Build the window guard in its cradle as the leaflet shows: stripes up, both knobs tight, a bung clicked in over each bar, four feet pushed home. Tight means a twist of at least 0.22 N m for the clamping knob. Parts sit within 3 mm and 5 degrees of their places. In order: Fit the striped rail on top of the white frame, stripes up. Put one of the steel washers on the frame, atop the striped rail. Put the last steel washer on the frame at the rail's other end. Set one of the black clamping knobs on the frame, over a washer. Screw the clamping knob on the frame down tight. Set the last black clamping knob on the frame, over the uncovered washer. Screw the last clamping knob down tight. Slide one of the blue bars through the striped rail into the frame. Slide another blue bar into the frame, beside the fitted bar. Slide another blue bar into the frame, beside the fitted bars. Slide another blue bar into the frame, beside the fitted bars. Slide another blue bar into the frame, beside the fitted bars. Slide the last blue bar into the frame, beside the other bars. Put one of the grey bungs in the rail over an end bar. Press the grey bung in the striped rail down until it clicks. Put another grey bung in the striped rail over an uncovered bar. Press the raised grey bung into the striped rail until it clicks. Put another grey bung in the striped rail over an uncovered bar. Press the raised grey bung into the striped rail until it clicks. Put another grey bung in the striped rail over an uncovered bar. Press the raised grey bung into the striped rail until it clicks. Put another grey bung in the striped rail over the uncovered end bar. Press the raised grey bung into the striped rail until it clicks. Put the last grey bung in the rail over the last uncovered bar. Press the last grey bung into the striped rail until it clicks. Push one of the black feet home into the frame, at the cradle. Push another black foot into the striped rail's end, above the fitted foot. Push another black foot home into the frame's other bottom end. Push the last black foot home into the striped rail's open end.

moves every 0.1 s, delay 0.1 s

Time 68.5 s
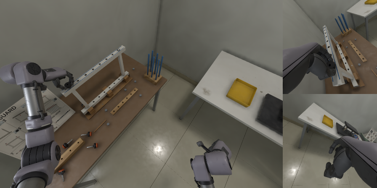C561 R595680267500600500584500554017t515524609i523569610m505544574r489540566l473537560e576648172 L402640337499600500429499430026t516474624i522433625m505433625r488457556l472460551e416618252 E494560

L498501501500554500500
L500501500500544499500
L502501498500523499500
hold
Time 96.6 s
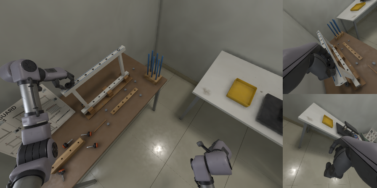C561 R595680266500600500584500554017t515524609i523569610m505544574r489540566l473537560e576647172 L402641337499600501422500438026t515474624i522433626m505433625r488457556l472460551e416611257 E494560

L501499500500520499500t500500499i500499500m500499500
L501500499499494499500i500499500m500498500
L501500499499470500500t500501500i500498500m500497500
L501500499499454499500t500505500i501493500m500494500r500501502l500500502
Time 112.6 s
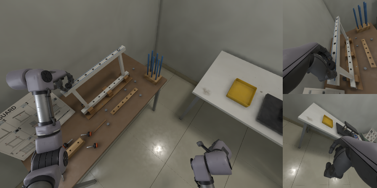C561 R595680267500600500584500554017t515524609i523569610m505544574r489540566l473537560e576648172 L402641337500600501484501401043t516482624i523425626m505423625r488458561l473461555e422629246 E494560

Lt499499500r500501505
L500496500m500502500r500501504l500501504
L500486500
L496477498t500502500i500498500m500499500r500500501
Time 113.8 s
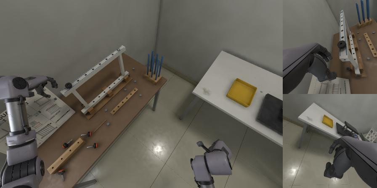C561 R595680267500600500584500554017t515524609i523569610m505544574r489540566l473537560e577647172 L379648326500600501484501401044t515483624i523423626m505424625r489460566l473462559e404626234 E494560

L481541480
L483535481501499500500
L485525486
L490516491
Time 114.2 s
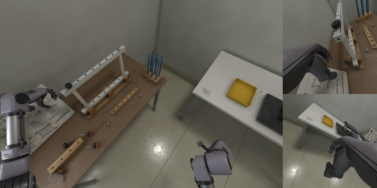C561 R595680266500600500584500554017t515524609i523569610m505544574r489540566l473537560e576648173 L373660319500600502485502401044t515483624i523423626m505424625r489460566l473462559e400629223 E494560

L495506497
hold
L500500500
hold
B500502498
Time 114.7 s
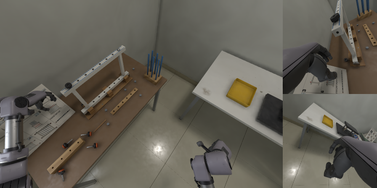C561 R595680267500600500584500554017t515524609i523569610m505544574r489540566l473537560e576648172 L372662318500600502485502401044t515483624i523423626m505424625r489460566l473462559e400629222 E494560

B502509489
B505520475
B508532460
B511542447
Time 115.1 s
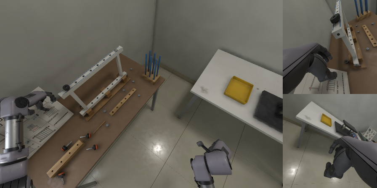C560 R589681265500600500587500549017t515524609i523569610m505544574r489540566l473537560e565649173 L369664330500600502479502402044t515483624i523423626m505424625r489460566l473462559e391631232 E494560

B514550436
B517557428
B518560424
B518562421
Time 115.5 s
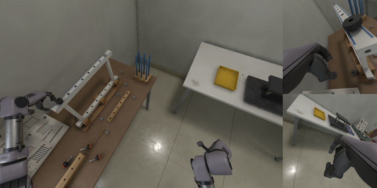C560 R589680266500600500588500547017t515524609i523569610m505544574r489540566l473537560e563647174 L371662337500600502476502403044t515483624i523423626m505424625r489460566l473462559e391629239 E494560

B517559424
B516556428
B514550437
B511541448
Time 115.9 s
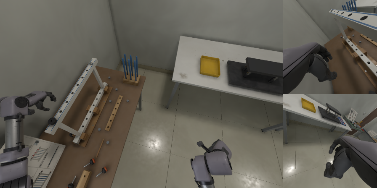C560 R588681266500600500588500548017t515524609i523569610m505544574r489540566l473537560e564649173 L369663333500600501478501402044t515483624i523423626m505424625r489460566l473462559e391631235 E494560

B508530461
B505519476
hold
hold
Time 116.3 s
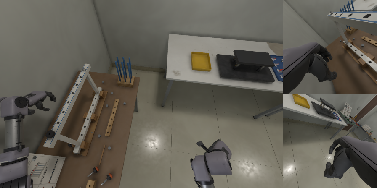C560 R593680266500600500585500553017t515524609i523569610m505544574r489540566l473537560e573647172 L371662322500600502483502401044t515483624i523423626m505424625r489460566l473462559e398629225 E494560

hold
hold
hold
hold
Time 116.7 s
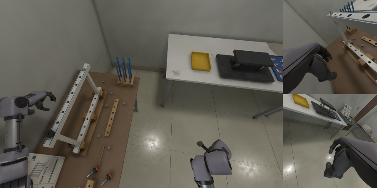C560 R593680266500600500585500553017t515524609i523569610m505544574r489540566l473537560e574647173 L371662321500600502483502401044t515483624i523423626m505424625r489460566l473462559e398629225 E494560

hold
L500509490500499500500
L500518479500498500500
L497527466500497500500
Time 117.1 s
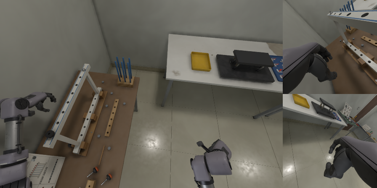C560 R590681268500600500586500552017t515524609i523569610m505544574r489540566l473537560e569649174 L368667321500600502483502401044t515483624i523423626m505424625r489460566l473462559e392632223 E494560

L494527461500496500500
L491527456500495500500
L492525454500495499500
L495524453499496499500
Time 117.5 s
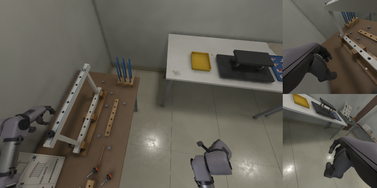C560 R593680266500600500585500553017t515524609i523569610m505544574r489540566l473537560e574647173 L368677298500600502492502400044t515483624i523423626m505424625r489460566l473462559e390630198 E494560

L499523453499496499500
L502524452500495500500
L505526453500495500500
L510529458500495500500
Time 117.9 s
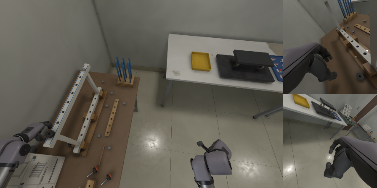C560 R593680266500600500585500553017t515524609i523569610m505544574r489540566l473537560e574647173 L370687279499600501498501400044t515483624i523423626m505424625r489460566l473462559e384622178 E494560

L514532464499495499500
L520539473499494499500
L521542486500494500500
L521544503500494500500
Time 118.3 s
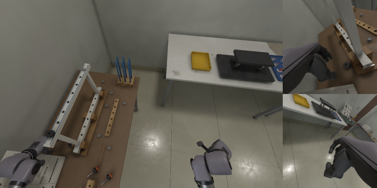C560 R593680266500600500585500553017t515524609i523569610m505544574r489540566l473537560e574647173 L376701270500600501506501400044t515483624i523423626m505424625r489460566l473462559e393629169 E494560

L518539516499494500500
L512529520499496500500
L507519516500497500500
L502509507
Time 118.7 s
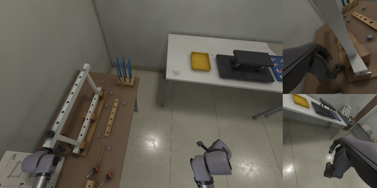C560 R594680267500600500585500553017t515524609i523569610m505544574r489540566l473537560e573647173 L382714276501600500512500401044t515483624i523423626m505424625r489460566l473462559e408642178 E494560

L501503502
hold
hold
hold
L500510500
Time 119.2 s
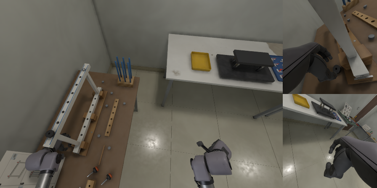C560 R594680266500600500585500553017t515524609i523569610m505544574r489540566l473537560e574647173 L382715277500600500512500401044t515483624i523423626m505424625r489460566l473462559e409643179 E494560

L500521500
L501526500
L501523500
L500517500
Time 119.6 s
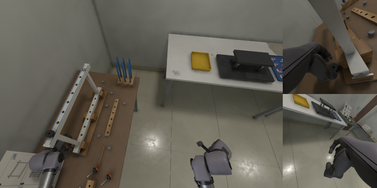C560 R594680266500600500585500553017t515524609i523569610m505544574r489540566l473537560e574647173 L382722277500600500512500401044t515483624i523423626m505424625r489460566l473462559e413646183 E494560

L500512500
L499506500500500501500
hold
L500500500
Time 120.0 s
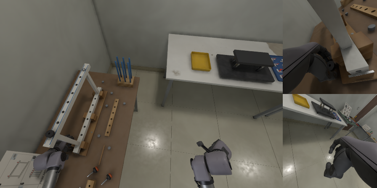C560 R593680266500600500585500553017t515524609i523569610m505544574r489540566l473537560e574647173 L382727277500600500512500401044t515483624i523423626m505424625r489460566l473462559e414647185 E494560

Lt500498500i500502500m500502500
Lt500494500i499505500m500505500
hold
Lt500495500i499505500m500505500
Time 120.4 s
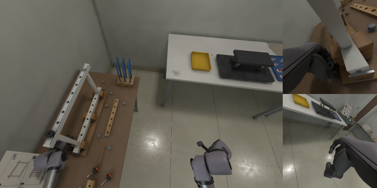C560 R593680266500600500585500553017t515524609i523569610m505544574r489540566l473537560e574647173 L382727277500600500512500401036t515478624i523428626m505428625r489460566l473462559e414647185 E494560

Lt500496500i499506500m500505500
Lt500496500m500505500
Lt500496500i499506500m500505500
Lt500501500i499506500m500500499
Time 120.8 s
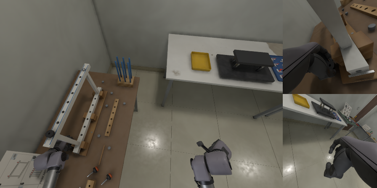C560 R593680266500600500585500553017t515524609i523569610m505544574r489540566l473537560e574647173 L382727277500600500512500401027t515475625i522434626m505433626r489460566l473462559e414647185 E494560

Lt500496499i500502499m500502499
Lt501487497i500505498m500505498r500500498l500500498
Lt501481495i500506498m500508498r500500497
Lt501484496m500507498l500500497
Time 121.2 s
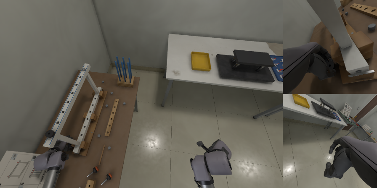C560 R594680266500600500585500553017t515524609i523569610m505544574r489540566l473537560e574647173 L382727277500600500512500401025t515474624i522434625m505433625r489460564l473462558e414647185 E494560

Li499507498m500508497r500500497
Lr500500497l500500498
Ll500500498
Lt502485496r500500497l500500498
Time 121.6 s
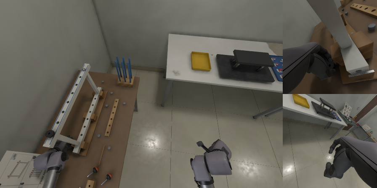C560 R594680266500600500585500553017t515524609i523569610m505544574r489540566l473537560e574647173 L382727277500600500512500401025t515474624i522435625m505433625r489460560l473462555e414647185 E494560

hold
L500498500r500499497l500499498
L500490500
L499479499
L494467495r500499498l500499498
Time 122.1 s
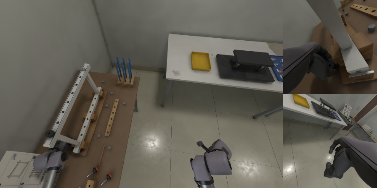C560 R594680266500600500585500553017t515524609i523569610m505544574r489540566l473537560e574647173 L382723277500600500512500401025t515474624i522435625m505433625r488459557l473461553e413646182 E494560

L489458491
L483453490t502484496i499508498r500499499
L479450493t502482495i499509498m500510497l500499499
L477451500t502480494i499510497r500499500
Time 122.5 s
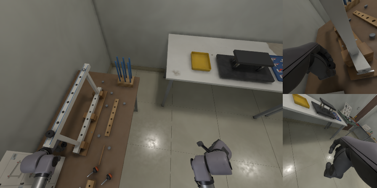C560 R594680266500600500585500553017t515524609i523569610m505544574r489540566l473537560e574647173 L377707273499600500513500401025t515474624i522435625m505433625r488458556l472460551e399635173 E494560

L475451507t502479494m500511496
L474453515
L474457522
L476460530
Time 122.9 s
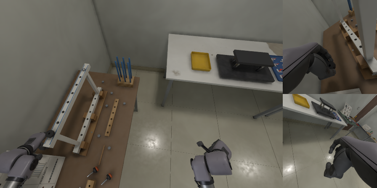C560 R593680266500600500585500553017t515524609i523569610m505544574r489540566l473537560e574647173 L367687277499600500512500401024t515474624i522435625m505434625r488457556l472460551e383619176 E494560

L478464535
L482466541
L486470544
L493473548
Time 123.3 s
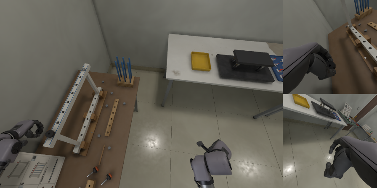C560 R593680266500600500585500553017t515524609i523569610m505544574r489540566l473537560e574647173 L358671294500600500512500401024t515474624i522435625m505434625r488457556l472460551e382622191 E494560

L499475550
L510478549
L519479546
L530479539
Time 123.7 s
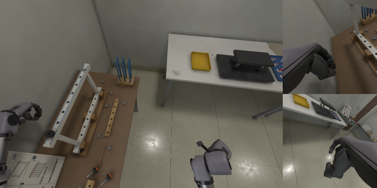C560 R593680266500600500585500553017t515524609i523569610m505544574r489540566l473537560e573647173 L360662314500600500512500401024t515474624i522435625m505434625r488457556l472460551e393629216 E494560

L537477531
L543473523
L543470517
L540465515
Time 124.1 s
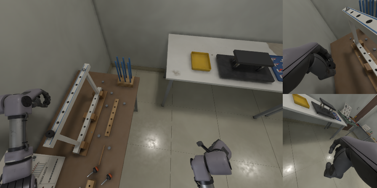C560 R594680266500600500585500553017t515524609i523569610m505544574r489540566l473537560e574647173 L376651324500600500513500401024t515474624i522435625m505434625r488457556l472460551e404632229 E494560

L535461516
L526458519
L519458520
L512466518
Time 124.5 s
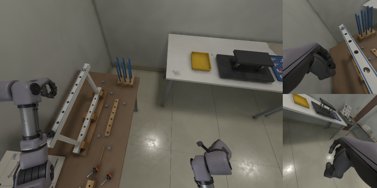C560 R594680266500600500585500553017t515524609i523569610m505544574r489540566l473537560e574647173 L388634332500600500513500401024t515474624i522435625m505434625r488457556l472460551e413629243 E494560

L506477513
L502488507
hold
hold
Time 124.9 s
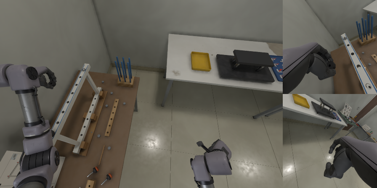C560 R593680266500600500585500553017t515524609i523569610m505544574r489540566l473537560e574647173 L389628335500600500513500401024t515474624i522435625m505434625r488457556l472460551e415625248 E494560

hold
B503497500
B510490501
L501500501 B522480501
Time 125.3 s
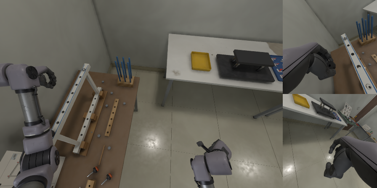C560 R591681269500600500586500552017t515524609i523569610m505544574r489540566l473537560e570648176 L387629339499600500512500401024t515474624i522435625m505434625r488457556l472460551e412626253 E494560

B533471501
B541463501
B545459502
B545459502
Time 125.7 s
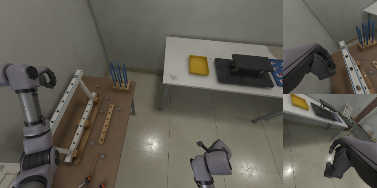C560 R598679275500600500586500551017t515524609i523569610m505544574r489540566l473537560e576647182 L395628347500600500511500401024t515474624i522435625m505434625r488457556l472460551e419624260 E494560

B542462502
B535468501
B526477501
B514487500
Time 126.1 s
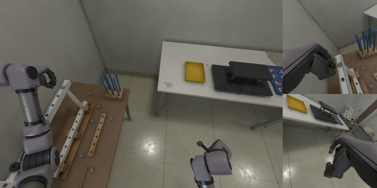C560 R592680278500600500585500552017t515524609i523569610m505544574r489540566l473537560e570648183 L388628348500600500512500401024t515474624i522435625m505434625r488457556l472460551e412625260 E494560

hold
hold
hold
hold
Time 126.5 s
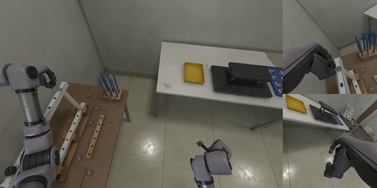C560 R592680270500600500585500552017t515524609i523569610m505544574r489540566l473537560e572648176 L388629339500600500512500401024t515474624i522435625m505434625r488457556l472460551e413625253 E494560

hold
hold
hold
hold
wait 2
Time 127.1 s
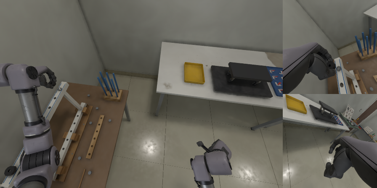C560 R592680270500600500585500552017t515524609i523569610m505544574r489540566l473537560e572648176 L388629339500600500512500401024t515474624i522435625m505434625r488457556l472460551e413625253 E494560

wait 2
L501511502
L502521503
L503525503
L502520502
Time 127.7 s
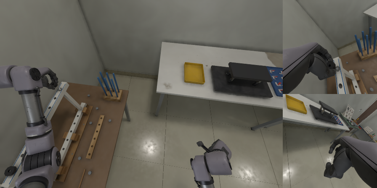C560 R592680270500600500585500552017t515524609i523569610m505544574r489540566l473537560e572648176 L389635340500600500512500401024t515474624i522435625m505434625r488457556l472460551e415627251 E494560

L501515502
L500510500
L500505500t503479494i499509498m500512495
hold
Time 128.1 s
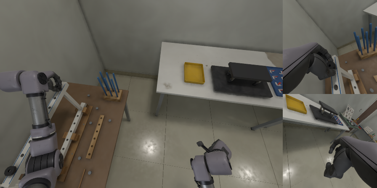C560 R592680270500600500585500552017t515524609i523569610m505544574r489540566l473537560e572648176 L389639341500600500512500401024t515474624i522435625m505434625r488457556l472460551e416629250 E494560

hold
L500501500500510500500
L500501499500528500500
L499502499500542500500
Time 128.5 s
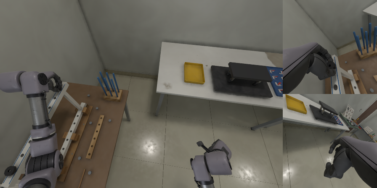C560 R592680270500600500585500552017t515524609i523569610m505544574r489540566l473537560e572648176 L389640341499600500496500400024t516474624i522435626m505434624r488457556l472460551e412627250 E494560

L499502499500548500500
L500501498500548500500
L499501498500549500500
L498502499500548500500
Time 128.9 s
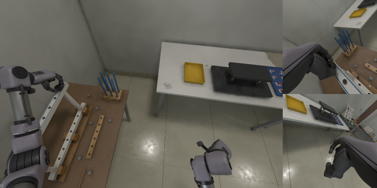C560 R592680270500600500585500552017t515524609i523569610m505544574r489540566l473537560e572648176 L389640340499600500434499425024t517474624i522435626m505435624r488457556l472460551e406616256 E494560

L498502499499549500500
L500502499499539499500
L502502499500521499500t500478493m500510496
L501502499500506500500
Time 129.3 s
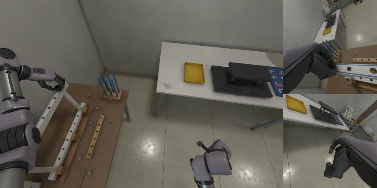C560 R592680270500600500585500552017t515524609i523569610m505544574r489540566l473537560e572648176 L389640340500600500405501467024t517474624i522435626m505435624r488457556l472460551e408595268 E494560

L501502499
hold
hold
Lt500479494
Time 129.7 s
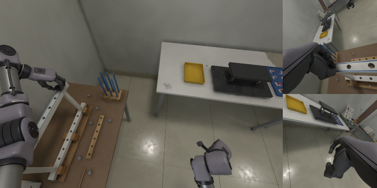C560 R592680270500600500585500552017t515524609i523569610m505544574r489540566l473537560e572648176 L389640340500600500405500468024t516474624i522435626m505434624r488457556l472460551e408595269 E494560

L500500500500500500500
hold
hold
hold
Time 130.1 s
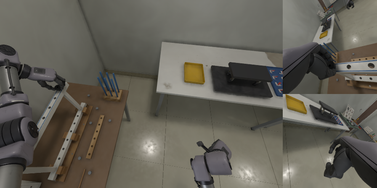C560 R592680270500600500585500552017t515524609i523569610m505544574r489540566l473537560e572648176 L389639340500600500405500468024t516474624i522435626m505434624r488457556l472460551e408595269 E494560

L500500500
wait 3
Lt500485496i500506498m500508497
L500501500t500496499i500502499m500502499
L499502500t500501500i500499500m500499500
hold
Lt500501500i500499500m500499500
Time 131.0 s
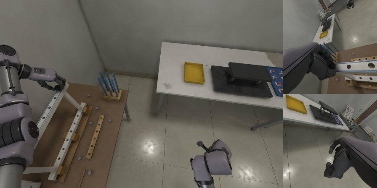C560 R592680270500600500585500552017t515524609i523569610m505544574r489540566l473537560e572648176 L388640340500600500405500468027t516476624i522434626m505433625r488457556l472460551e408595269 E494560

Li500499500m500499500
Lt500503500i500497500m500497500
L500501500t500507500i501491500m500492500r500501503l500501503
Lt500506500i501491500m500492501r500502506l500501504
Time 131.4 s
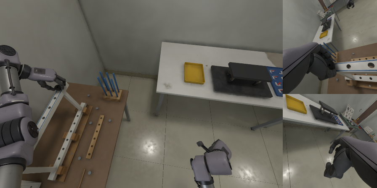C560 R592680270500600500585500552017t515524609i523569610m505544574r489540566l473537560e572648176 L388640340500600500405500468038t516480624i523428626m505427625r488458557l472460552e408595269 E494560

Lt499503500i501495500m500495501r500503507l500501504
Lm500500501r500502506l500501505
Lm500501500r500501504
Ll500501504
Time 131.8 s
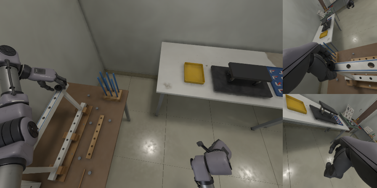C560 R592680270500600500585500552017t515524609i523569610m505544574r489540566l473537560e572648176 L388640340500600500405500468042t515482624i523425626m505425626r489460565l473461558e408595269 E494560

Lr500500502l500501502
L499500501500497501500
L499500501500487501500
L499501500499476500500
L500501499500471499500
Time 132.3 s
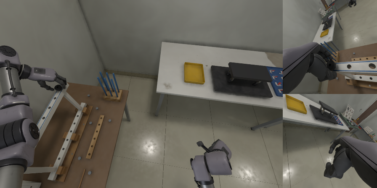C560 R592680270500600500585500552017t515524609i523569610m505544574r489540566l473537560e572648176 L388640340499600500412499453042t515482624i523425626m505425625r489460566l473462559e407603264 E494560

L501500500500466499500
L501500500500456499500
L501501500500446500500
L502501499500444500500
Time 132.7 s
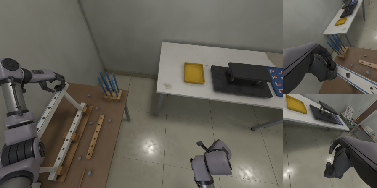C560 R592680270500600500585500552017t515524609i523569610m505544574r489540566l473537560e572648176 L388640340500600499445499416042t515482624i523425626m505425625r489460566l473462559e406620252 E494560

L502501501501443500500
L501500502501442500500
L501501501500442500500
L501501501499443500500
